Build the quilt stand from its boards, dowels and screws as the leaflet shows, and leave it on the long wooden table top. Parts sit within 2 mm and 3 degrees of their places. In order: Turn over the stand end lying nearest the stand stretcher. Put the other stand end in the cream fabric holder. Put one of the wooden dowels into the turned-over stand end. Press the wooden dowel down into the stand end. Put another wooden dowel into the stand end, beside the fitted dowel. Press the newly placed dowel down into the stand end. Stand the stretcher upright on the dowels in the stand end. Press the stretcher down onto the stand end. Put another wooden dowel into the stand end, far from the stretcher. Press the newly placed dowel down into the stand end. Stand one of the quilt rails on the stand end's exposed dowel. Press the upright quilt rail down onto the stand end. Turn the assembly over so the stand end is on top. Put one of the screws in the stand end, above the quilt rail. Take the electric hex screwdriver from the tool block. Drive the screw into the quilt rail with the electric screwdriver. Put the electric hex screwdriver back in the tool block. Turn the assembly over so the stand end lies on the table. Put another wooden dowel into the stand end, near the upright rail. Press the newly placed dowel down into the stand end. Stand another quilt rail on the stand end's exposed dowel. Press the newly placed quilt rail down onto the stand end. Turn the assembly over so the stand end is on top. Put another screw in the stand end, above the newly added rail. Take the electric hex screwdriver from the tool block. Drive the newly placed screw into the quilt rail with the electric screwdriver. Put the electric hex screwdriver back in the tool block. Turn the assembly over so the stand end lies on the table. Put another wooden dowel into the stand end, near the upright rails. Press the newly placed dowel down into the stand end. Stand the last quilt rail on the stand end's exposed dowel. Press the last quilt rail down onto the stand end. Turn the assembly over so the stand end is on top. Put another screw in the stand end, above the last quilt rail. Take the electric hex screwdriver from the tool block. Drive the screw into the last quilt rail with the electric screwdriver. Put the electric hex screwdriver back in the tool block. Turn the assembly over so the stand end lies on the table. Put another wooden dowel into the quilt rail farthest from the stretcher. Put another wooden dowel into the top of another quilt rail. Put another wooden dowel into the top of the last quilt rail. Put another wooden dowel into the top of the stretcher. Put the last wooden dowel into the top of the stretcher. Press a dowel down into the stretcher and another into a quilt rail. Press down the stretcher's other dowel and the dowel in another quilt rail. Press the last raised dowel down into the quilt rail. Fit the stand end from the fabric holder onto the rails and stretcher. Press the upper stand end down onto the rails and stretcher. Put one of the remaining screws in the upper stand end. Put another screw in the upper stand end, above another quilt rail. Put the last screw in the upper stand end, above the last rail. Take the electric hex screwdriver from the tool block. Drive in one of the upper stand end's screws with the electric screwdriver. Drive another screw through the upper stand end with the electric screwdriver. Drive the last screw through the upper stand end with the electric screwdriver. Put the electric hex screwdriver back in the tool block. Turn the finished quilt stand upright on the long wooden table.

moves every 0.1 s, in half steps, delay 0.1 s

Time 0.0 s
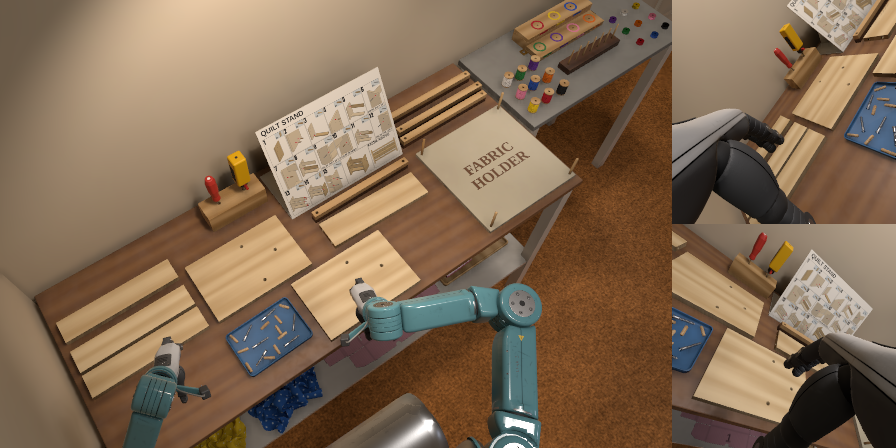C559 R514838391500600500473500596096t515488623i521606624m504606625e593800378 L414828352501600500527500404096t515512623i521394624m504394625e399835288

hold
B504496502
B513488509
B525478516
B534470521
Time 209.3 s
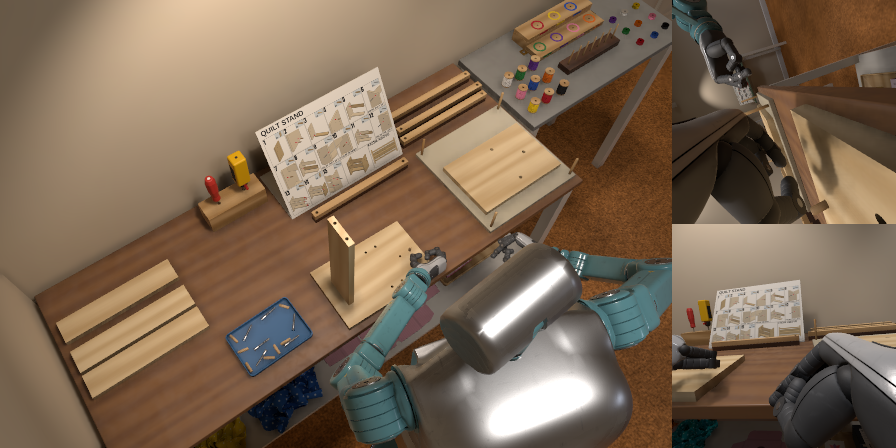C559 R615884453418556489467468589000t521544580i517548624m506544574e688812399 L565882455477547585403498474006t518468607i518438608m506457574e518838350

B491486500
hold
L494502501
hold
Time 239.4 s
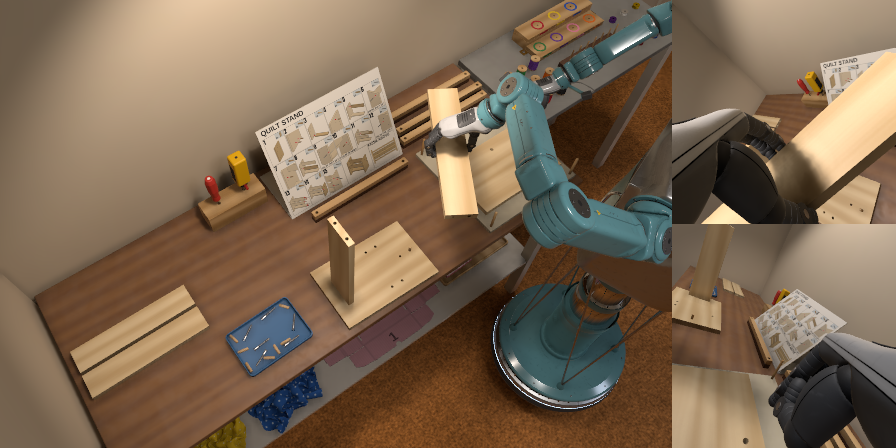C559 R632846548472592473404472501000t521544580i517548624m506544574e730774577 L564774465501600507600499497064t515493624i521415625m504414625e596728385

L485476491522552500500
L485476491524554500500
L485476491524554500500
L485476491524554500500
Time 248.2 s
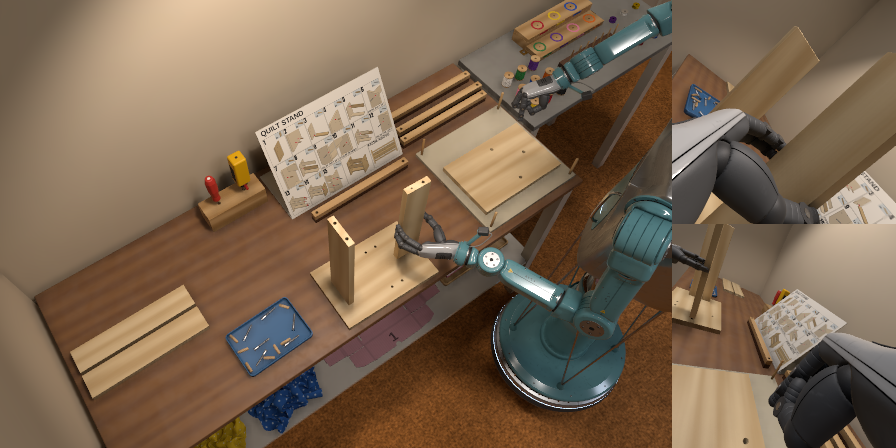C559 R632846548472592473404472501000t521544580i517548624m506544574e730774577 L548844456445499584584500555064t516493625i522415625m505414625e656846395

hold
L500504500t500479498i499513499m500507499
L500500500t499500500i500501500m500501500
Lt500501500i500499500m500499500
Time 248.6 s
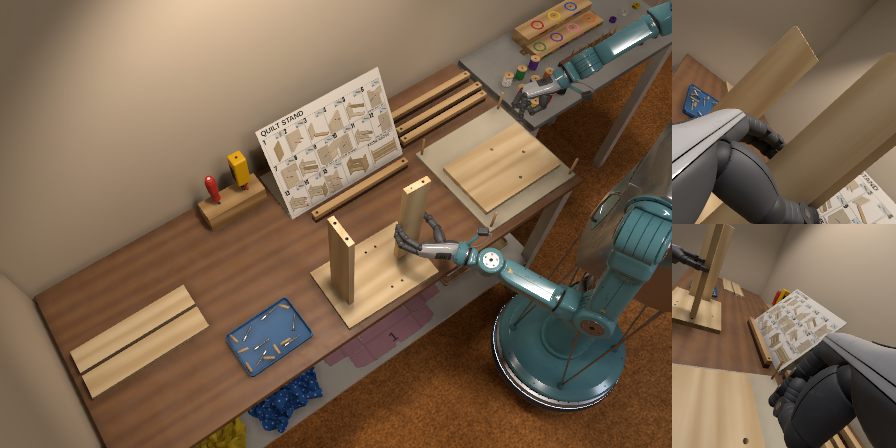C559 R632846548472592473404472501000t521544580i517548624m506544574e730774577 L547844456445499584584500555065t516494625i521414625m505414625e656846394

Lt500501500i500499500m500499500
Lt500501500i500498500m500498500
Lt500502500i500498500m500497500
Lt500507500i500492500m500491500
L500498500t500508500i500490500m500490500
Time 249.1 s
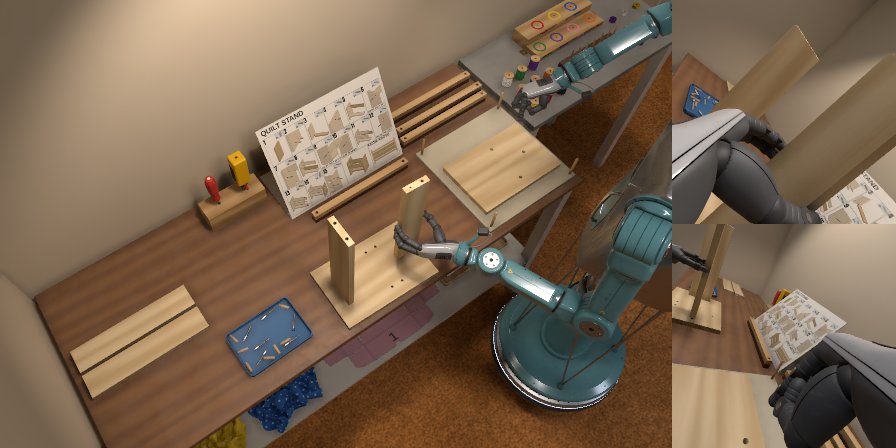C559 R632846548472592473404472501000t521544580i517548624m506544574e730774577 L548844456445499584584500555075t516499624i522409625m505409626e656846393

Lt499505500i499493500m500494500
Li499499500m499499500
Lt499493500i500507500m499507500
Lt500488500i500512500m500511500
Lt500489500i500511500m500512500
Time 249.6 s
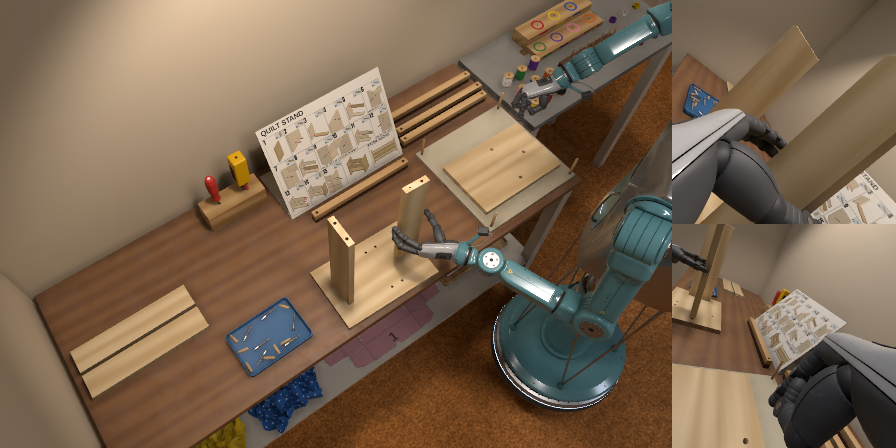C559 R632846548472592473404472501000t521544580i517548624m506544574e730774577 L548844456446499584584500554078t515500625i521407626m504406626e655846393

Lt500489500i500511500m500512500
Lt500498500i500501500m500499499
Lt500490500i500504500m500500499
Lt501482499i499509500m500503499
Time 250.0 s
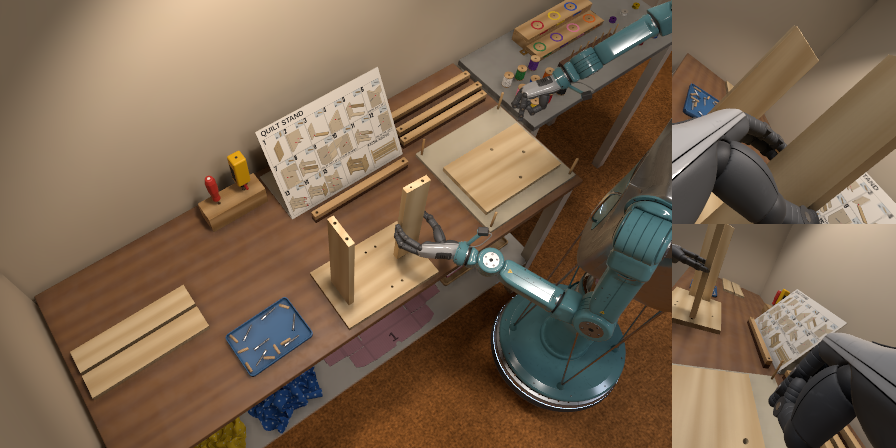C559 R632846548472592473404472501000t521544580i517548624m506544574e730774577 L548844456445499584584500555067t515495624i521413625m504412625e655846393

Lt501482499i499511500m500505500
Lt501481498i500514499m500508499
Lm500509499
Lm500508499
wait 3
L500500498500498500500
hold
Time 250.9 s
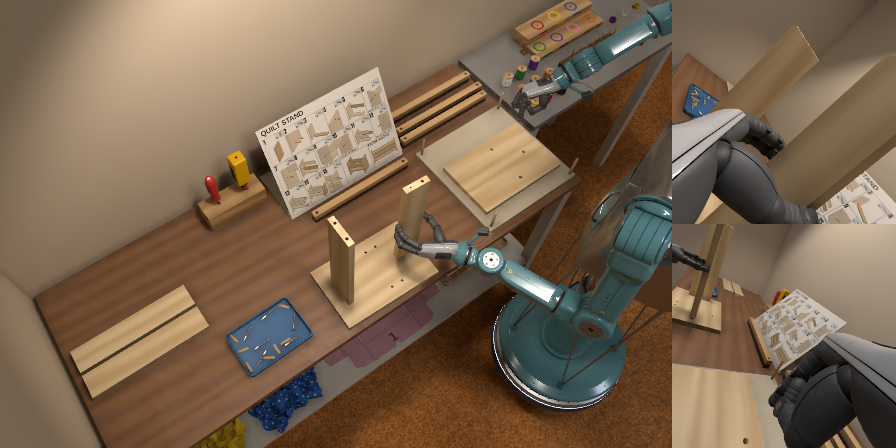C559 R632846548472592473404472501000t521544580i517548624m506544574e730774577 L548844456445499583583500555065t515493624i521414625m504413625e655846393

hold
hold
L502500500500498500500
hold
hold
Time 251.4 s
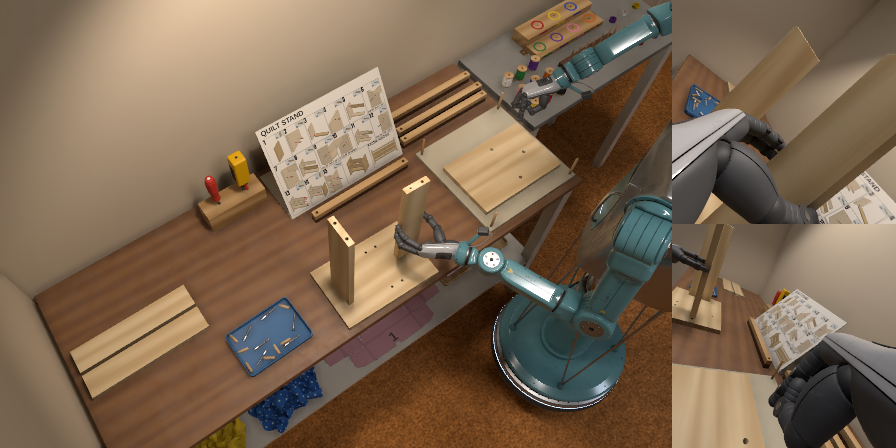C559 R632846548472592473404472501000t521544580i517548624m506544574e730774577 L548844456444499583583500556065t515493624i521414625m504413625e656846394

hold
hold
L500500500
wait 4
Lt500490500i500506500m500503500
Lt501500500i500501500m500501500
Lt500501500i500499500m500499500
Lt500501500i500498500m500498500
L500500500500502500500t500501500i500498500m500497500
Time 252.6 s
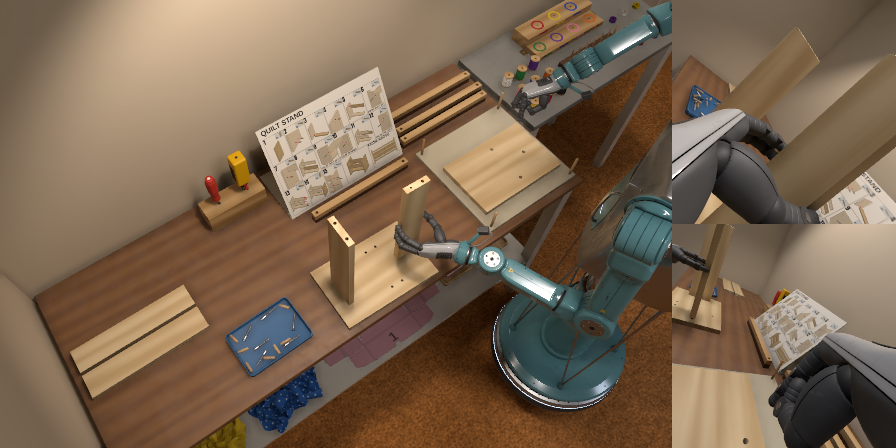C559 R632846548472592473404472501000t521544580i517548624m506544574e730774577 L548844456444499583583500556069t515496624i521412625m504412625e656846394

Lt500502500i500497500m500497500
Lt500508500i500492500m500492500
Lt500507500m500494500
hold
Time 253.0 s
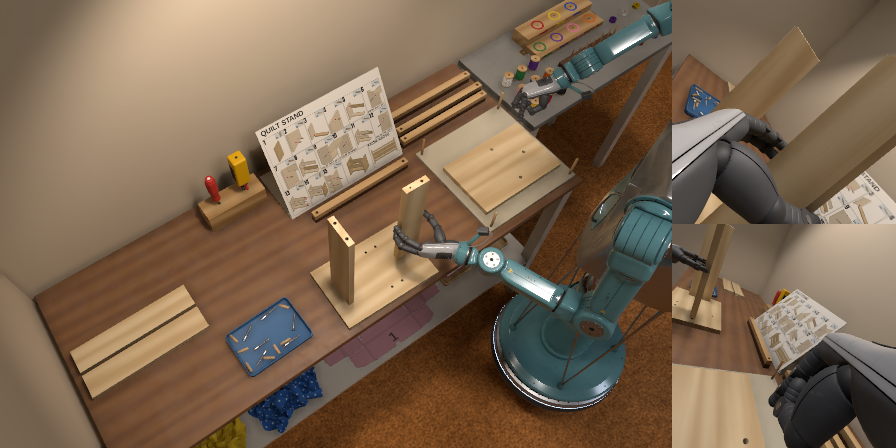C559 R632846548472592473404472501000t521544580i517548624m506544574e730774577 L548844456445499583583500555082t515502624i522405625m504405625e656846394

Lt500501500
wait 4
L507500489
L514500477
L521500468
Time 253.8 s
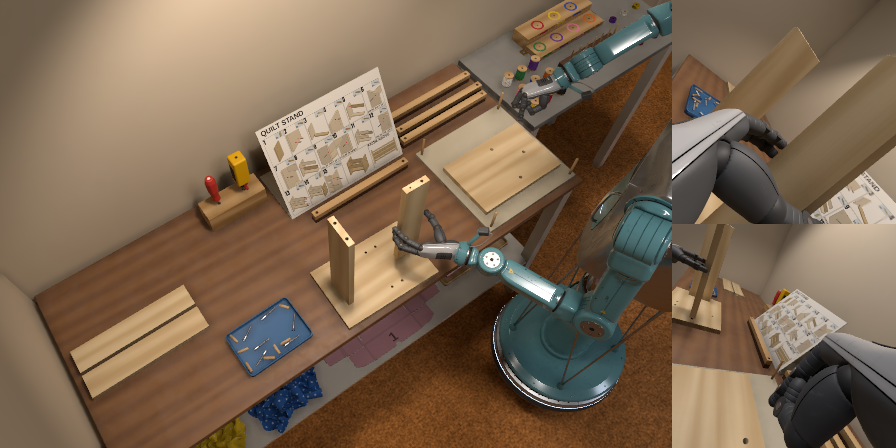C559 R632846548472592473404472501000t521544580i517548624m506544574e730774577 L549844455445499583583500555084t515503624i522404625m504404625e658846392

L523500466
L519500471
L513500483
L507500491
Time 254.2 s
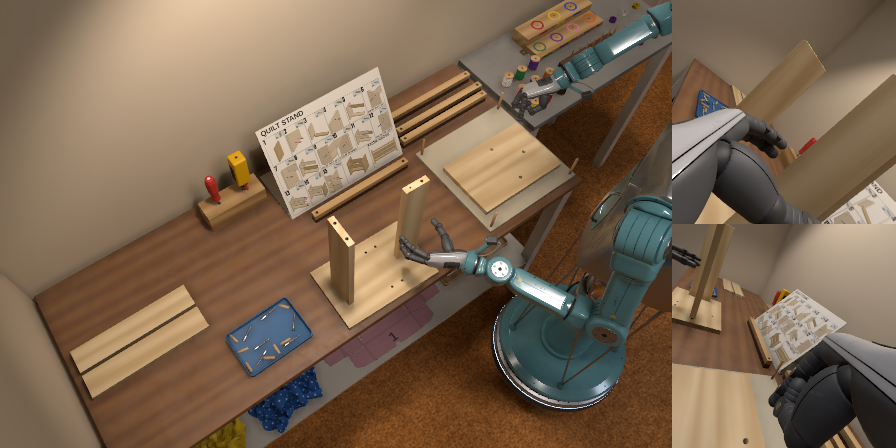C559 R632846548472592473404472501000t521544580i517548624m506544574e730774577 L553844448445499583583500555084t515503624i522404625m504404625e663845389

hold
hold
hold
Lt505497501i500497499m500499500
Lt533478500i501489497m500490500
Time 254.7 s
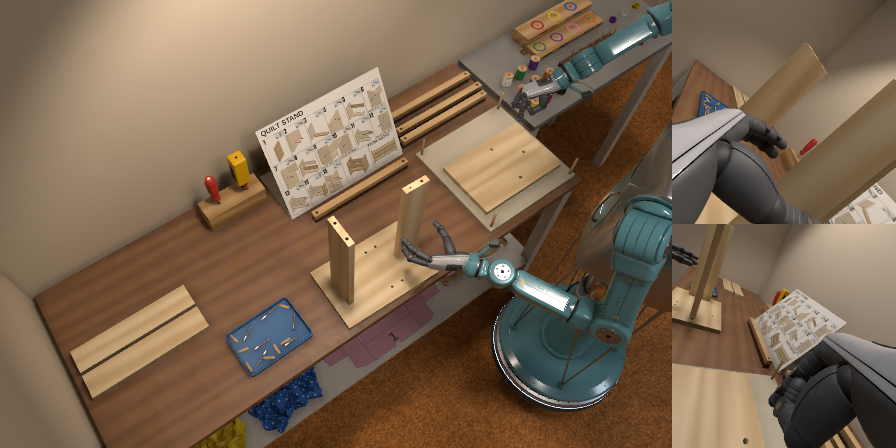C559 R632846548472592473404472501000t521544580i517548624m506544574e730774577 L553844448445499583583500555084t516502624i522403625m504404625e663845389

Lt554450487i503470487m500476498
Lt551427468i504463478m500454485
Lt516419454i504470480m501459482
Lt486438461m501474484
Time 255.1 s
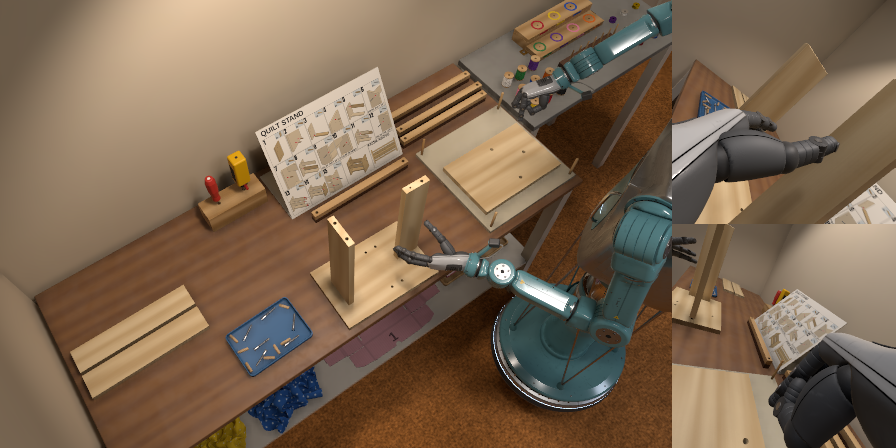C559 R632846548472592473404472501000t521544580i517548624m506544574e730774577 L553844448445499583583500555053t579431596i525365606m504360614e663845389

Lt480467480i501492492m500490491
Lt490491496i499500500m500497497
Lt497506506i493521517m499521513
Lt493521512i490554528m499569517
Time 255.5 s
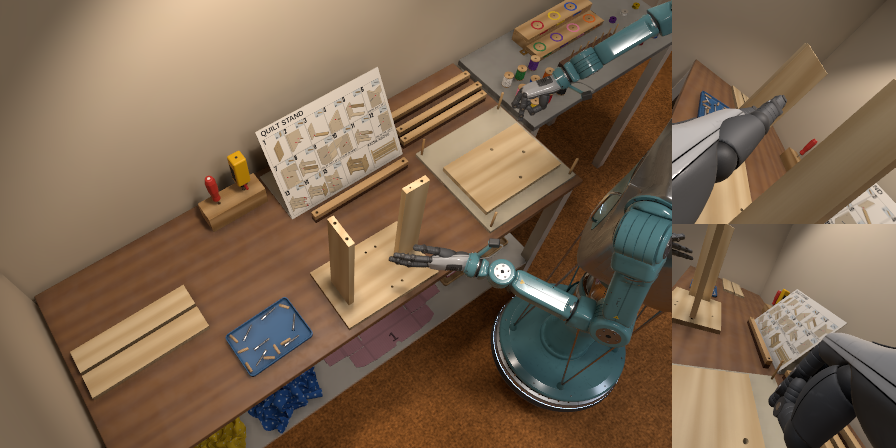C559 R632846548472592473404472501000t521544580i517548624m506544574e730774577 L553844448445499583583500555026t560401579i524364605m504355610e663845389

Lt482534510i493579522m501598484
Lt470543500i497566508m503578455
Lt471538492i500539498m502536454
Lt481524493
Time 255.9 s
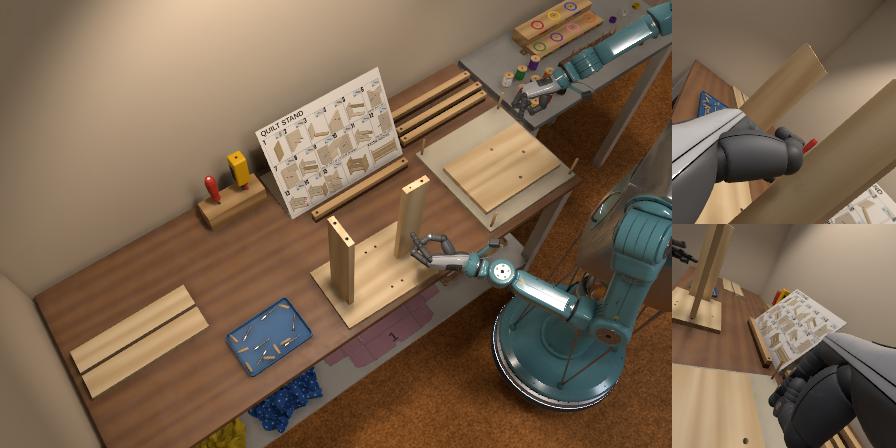C559 R632846548472592473404472501000t521544580i517548624m506544574e730774577 L553844448445499583583500555000t532444585i516444627m506456582e663845389

Lt492510497i500504499m500501493
Lt496504498i500504499
L494490496496504502500i501504499
L489474489491510507500t498502499i501504499e466488449
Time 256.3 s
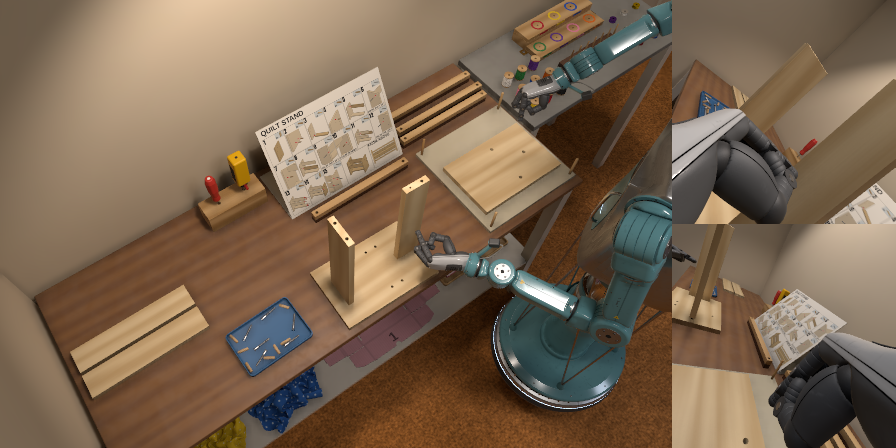C559 R632846548472592473404472501000t521544580i517548624m506544574e730774577 L553843447445500584584501555000t522455580i517450625m506457575e662844387

L480452480485518513500e448478425
L470432471480526518500e428462405
L463416467476532524500e409442390
L459406464474536528500e401420389
